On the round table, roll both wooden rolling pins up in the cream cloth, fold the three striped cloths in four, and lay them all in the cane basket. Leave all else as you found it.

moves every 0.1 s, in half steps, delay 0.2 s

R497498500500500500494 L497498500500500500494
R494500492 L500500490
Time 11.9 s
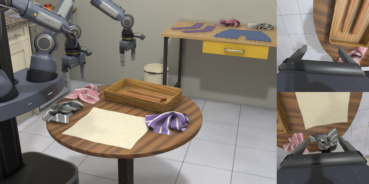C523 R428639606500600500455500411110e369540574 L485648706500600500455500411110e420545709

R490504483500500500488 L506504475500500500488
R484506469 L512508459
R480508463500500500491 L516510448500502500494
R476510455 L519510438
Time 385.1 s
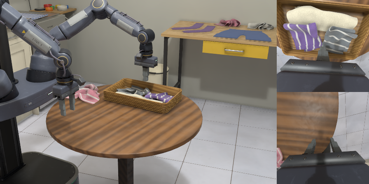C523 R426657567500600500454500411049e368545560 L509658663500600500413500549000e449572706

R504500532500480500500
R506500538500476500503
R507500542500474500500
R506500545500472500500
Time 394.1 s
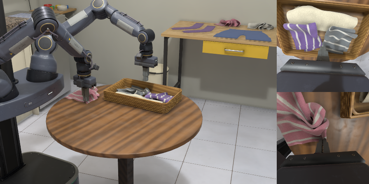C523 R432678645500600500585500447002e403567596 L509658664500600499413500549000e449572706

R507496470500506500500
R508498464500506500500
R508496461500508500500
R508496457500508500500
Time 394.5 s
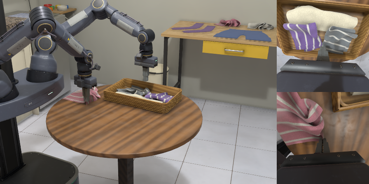C523 R434677639500600500583500444002e402566591 L509658664500600499413500549000e449572706

R510498453500510500500
R508500451500510500500
R510498447499510498500
R510498447499508498500
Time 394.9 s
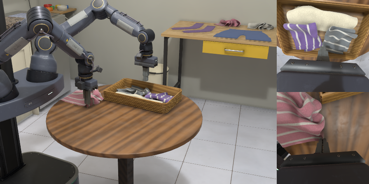C523 R437676630500600500579500439002e401565585 L509658664500600499413500549000e449572706

R510498447500508500500
R510498447500510500500
R510498447500510500500
R510500450500508500500
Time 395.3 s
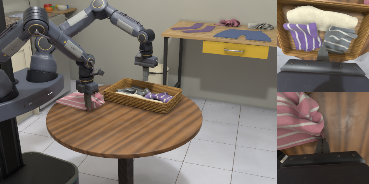C523 R439676620500600500575500434002e400564579 L509658664500600499413500549000e449572706

R511500452500508500500
R512498453500508500500
R512498453500508500500
R513498450500508500500
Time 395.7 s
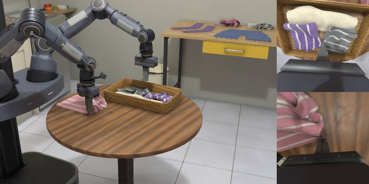C523 R442676609500600500571500429002e398564572 L509658664500600499413500549000e449572706

R513500448499508498500
R515500446499510498500
R515500446500508500500
R516498445500508500500
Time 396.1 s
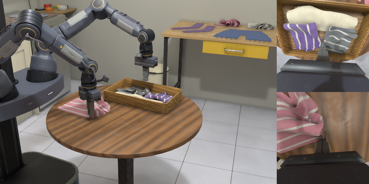C523 R445676599500600500567500425002e396565567 L509658664500600499413500549000e449572706

R516498445500508500500
R515500446500508500500
R514500449500508500500
R514500452499508498500
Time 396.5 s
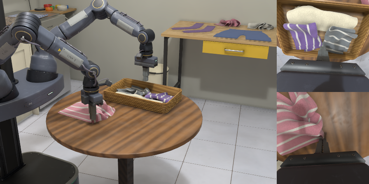C523 R449676588500600500562500422002e395567562 L509658664500600499413500549000e449572706

R514500455499506498500
R512500456500506500500
R512500459500506500500
R510498463500506500500
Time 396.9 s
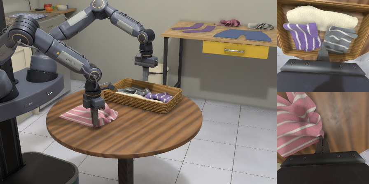C523 R452676578500600500558499419002e394569558 L509658664500600499413500549000e449572706

R509498468500504500500
R506498475502504499500e500512483
R504500482e499512486
R502500489499502498500e500508493
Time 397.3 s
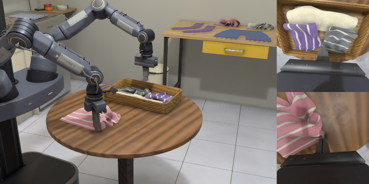C523 R454676571500600500555500417002e393570555 L509658663500600499413500549000e449572706

Re502504499
hold
hold
hold
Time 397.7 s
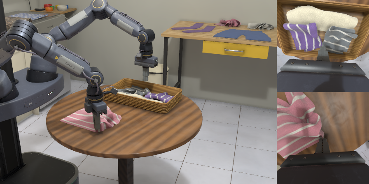C523 R455677569501600500554499416002e393572553 L509658663500600499413500549000e449572706

L492496496500494500510
L482496493500486500509
L474494489500480500500
L470494487500478500512
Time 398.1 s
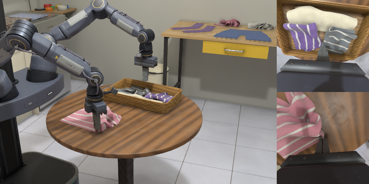C523 R455677569500600499554499416002e393572553 L508658663500600499411500546000e449572706

L466492485500474500500
L464492485500472500509
L460490483500468500500e487482500
L460492483500468500509
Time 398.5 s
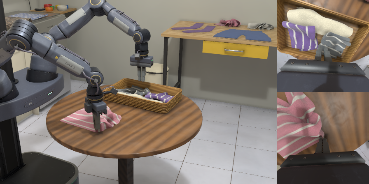C523 R455677569500600500554499416002e393572553 L502657660500600499405500530008e446568706

L460492483500466500500
L458492481500466500504
L454492479500464500500
L454492479500464500504
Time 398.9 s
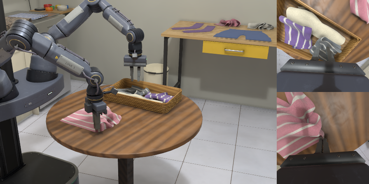C523 R455677569500600500554499416002e393572553 L494656657500600500400500507025e443563705

L456492481500464500500
L457494480500464500504
L460496480500466500500
L460496480500468500500
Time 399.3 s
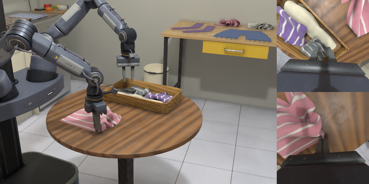C523 R455677569501600500554499416002e393572553 L486655653500600500402500482033e439558703

L461498482498468501500
L463498480498468501504
L461500482500468500500
L461498482500468500500
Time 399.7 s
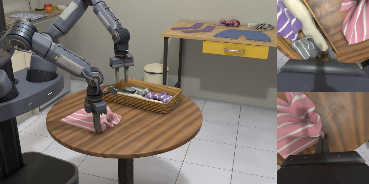C523 R455677569501600500554499416002e393572553 L478655649500600499409500459037e436554701

L460498480500466500500
L461500482500466500504
L460502480500466500500
L461500482500468500500
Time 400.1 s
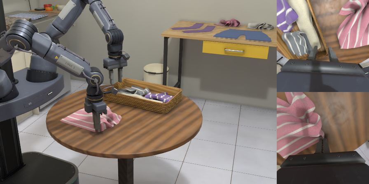C523 R455677569501600500554499416002e393572553 L470655645500600499421500438041e433551698

L460500480500468500500
L461502482500468500504
L461502482498466501500
L463502480498466501500
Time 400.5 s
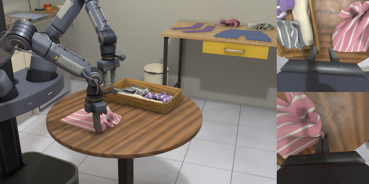C523 R455677569501600500554499416002e393572553 L462655641500600500438500422045e431548694

L462502479500466500500
L463502478500468500504e500498483
L463502478500468500500
L463504478500466500500
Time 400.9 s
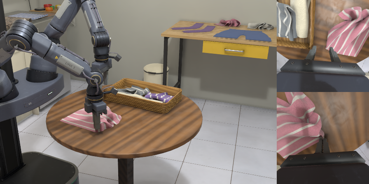C523 R455677569501600500554499416002e393572553 L455656636500600499458500409049e429546691

L465504476500468500500
L466504475500468500504
L468502474498468501500
L468502474498468501500
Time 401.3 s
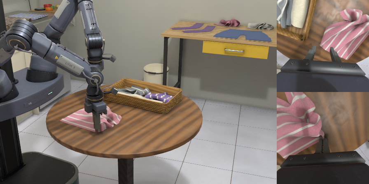C523 R455677569501600500554499416002e393572553 L448657632500600500481500402053e428545687

L469504476500470500500
L470504473500470500500
L472506469500468500500
L473508468500468500503
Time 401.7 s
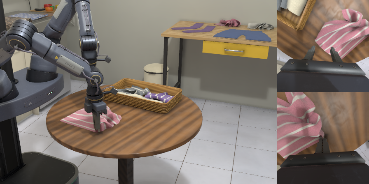C523 R455677569501600500554499416002e393572553 L441658626500600500503500400053e427544681

L472510466500468500500
L470512463500468500500
L468514461500466500500
L470518460500466500500
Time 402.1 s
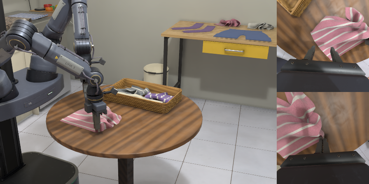C523 R455677569501600500554499416002e393572553 L436660619500600500526500403054e426544674

L469518458499466498500
L469520458499466498500
L469520458498466501500e494514452
L472520459498468501500e495516454
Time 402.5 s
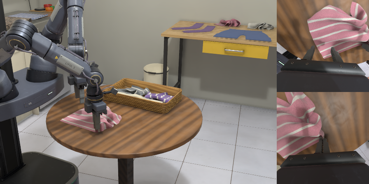C523 R455677569501600500554499416002e393572553 L430664611500600500549500413056e424545663

L473520460500468500500
L472520463500470500500
L476520465499472498500
R498498501 L478518467499476498503
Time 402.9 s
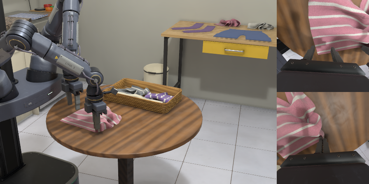C523 R455677569501600500554499416002e393572553 L424668602500600500568500426056e422548653

L480514473500478500500
L482512476498480501500
L486510481498484501500
L489508486500490500500
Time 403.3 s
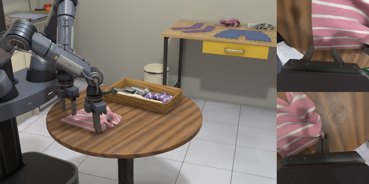C523 R455677569501600500554499416002e393572553 L420672596500600500580500439059e418551644

L494504492500494500500
hold
hold
hold
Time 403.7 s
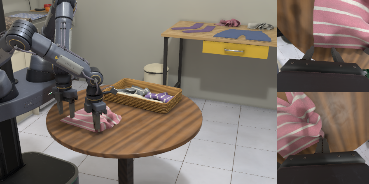C523 R455677569501600500554499416002e393572553 L418673593500600500584500445059e416552640

L498504501
L497512500
L497520500
L497522500
L497524500
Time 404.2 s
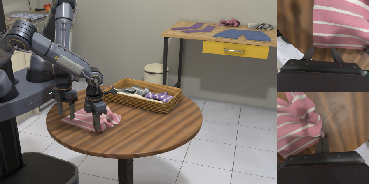C523 R455677569501600500554499416002e393572553 L418675593500600500584500445059e416553639

L497524500
L497520500
L497514500499500498494
L500506500
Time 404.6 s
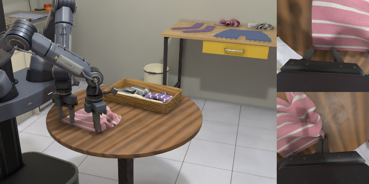C523 R455677569501600500554499416002e393572553 L418681592500600500584500445059e416556636

L502504499500500500490
L503504498
L506504498500500500490
L504504499499500498493
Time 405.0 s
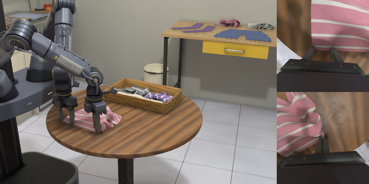C523 R455677569501600500554499416002e393572553 L418681592500600500584500445051e416557634

L504504499499500498490
L504504499
L504504499500500500494
L504504499
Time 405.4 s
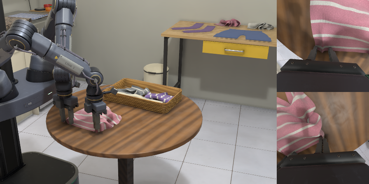C523 R455677569501600500554499416002e393572553 L419681591500600500584500445038e417557634

L504504499500500500495
L506504498
L506504498500500500495e511508502
L504504499e511506502
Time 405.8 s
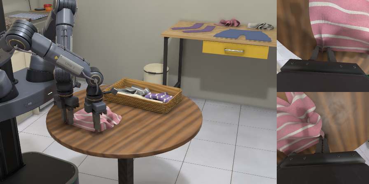C523 R455677569501600500554499416002e393572553 L420681591500600500584500445027e417558634

L504502499499500498495
L504504499
L504504499500500500495
L504504499
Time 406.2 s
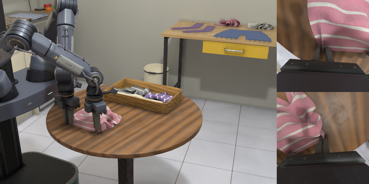C523 R455677569501600500554499416002e393572553 L421681590500600500584500445018e418558635

L504504499
L502502499500500500493
L502502499500500500493
L500504500499500498495
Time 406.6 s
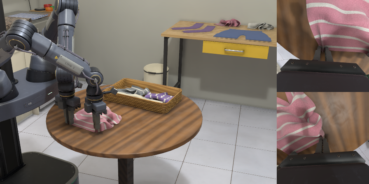C523 R455677569501600500554499416002e393572553 L421681589500600500584500445007e419558635

hold
hold
hold
R497492500 L501494504500504500500
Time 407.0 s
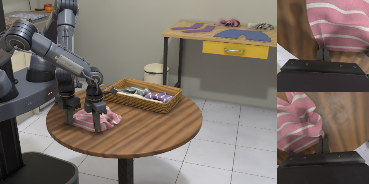C523 R455677569501600500554499416002e393572553 L422681589500600500584499445002e419558634

R496486498500498500500 L503486508500508500500
R495478496 L506476511500512500500
R494476495501496502500 L505470514500512500500
R492474493500496500500 L508464514500514500500
R492472493500496500500 L508460514500516500500
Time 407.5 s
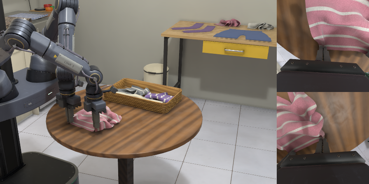C523 R454674568501600500555499417002e392570552 L422679590500600500581499441002e419557637

R491470494500496500500 L509458516500518500500
R491466494500496500500 L508456517500518500500
R491466494500496500500 L509456518501518502500
R492464496500496500500 L510456517500518500500
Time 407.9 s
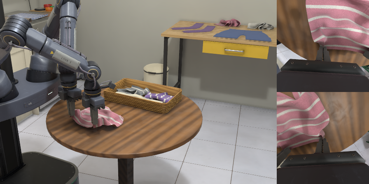C523 R453669567500600500558500418002e389567551 L424671593500600499574499433002e420552644

R492466496 L510458517500520500500
R492464499 L510456517500520500500e508486541
R490462500500502500500 L509456516500520500500e510488540
R491460502500506500500 L512456519500520500500
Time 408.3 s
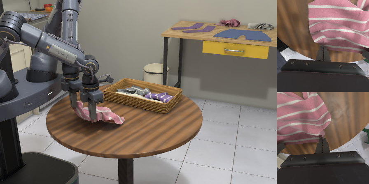C523 R451662566501600500560500420002e385563551 L427662596500600499564499423002e421548652

R488458501500512500500 L512456519500522500500
R487456502500518500500 L513454518500522500500
R485452504500522500500 L514452519500524500500
R485452506500526500500 L516452521500524500500
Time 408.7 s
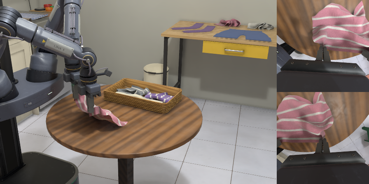C523 R449654565501600500557500418002e381559551 L429654600500600499552499415002e422545661

R483450508500528500500 L517452520502524499500
R483452508501530502500 L516454518502524499500
R482452506501530502500 L516454518500526500500
R483452508500530500500 L516456518500526500500
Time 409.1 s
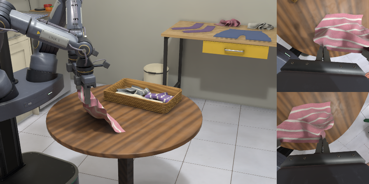C523 R446644566501600500541500409002e376553554 L432644604500600499537499407002e421542669

R482454509500530500500 L516458518500524500500
R482456509500528500500 L515458516500524500500
R482460509500524500500 L515460516500522500500
R483462510498524501500 L514462515500522500500
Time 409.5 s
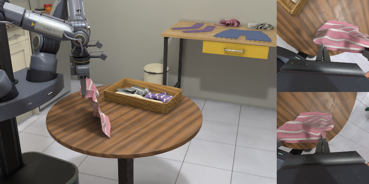C523 R443635568500600500520500402002e370548556 L436635607500600499520499402002e420540676

R484462512500524500500 L515462514500524500500
R485462514500524500500 L515462514502524499500
R482462513500524500500 L517462512502524499500
R482462516500522500500 L517462512500522500500
